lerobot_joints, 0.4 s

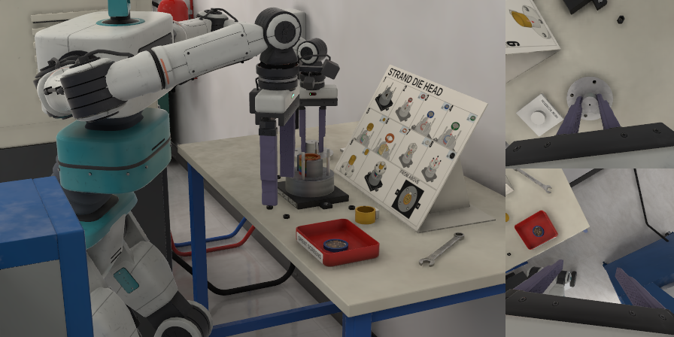R joints 111 57 -94 89 -79 103 -147, 479 -345 225, 0 0 -100, 0 -100 0, 128. L joints 70 84 -78 101 86 -82 -60, 392 478 28, 0 0 -100, -98 -22 0, 35. Torso joints 280. Base. Camera 762 -1642 706, -23 92 -32, 97 24 -2
{"right_j1.pos": 110.9, "right_j2.pos": 56.5, "right_j3.pos": -94.2, "right_j4.pos": 89.0, "right_j5.pos": -78.5, "right_j6.pos": 103.4, "right_j7.pos": -146.6, "right_grip.pos": 100, "left_j1.pos": 69.7, "left_j2.pos": 83.7, "left_j3.pos": -78.4, "left_j4.pos": 100.7, "left_j5.pos": 86.5, "left_j6.pos": -81.8, "left_j7.pos": -60.4, "left_grip.pos": 27, "t1.pos": 280.0, "forward.pos": 0.0, "left.pos": 0.0, "turn_left.pos": 0.0}

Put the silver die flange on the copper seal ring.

{"right_j1.pos": 111.0, "right_j2.pos": 56.8, "right_j3.pos": -94.2, "right_j4.pos": 89.2, "right_j5.pos": -78.5, "right_j6.pos": 103.4, "right_j7.pos": -146.6, "right_grip.pos": 100, "left_j1.pos": 70.6, "left_j2.pos": 84.1, "left_j3.pos": -77.3, "left_j4.pos": 101.4, "left_j5.pos": 86.9, "left_j6.pos": -83.7, "left_j7.pos": -60.2, "left_grip.pos": 18, "t1.pos": 280.1, "forward.pos": 0.1, "left.pos": -0.1, "turn_left.pos": 0.0}
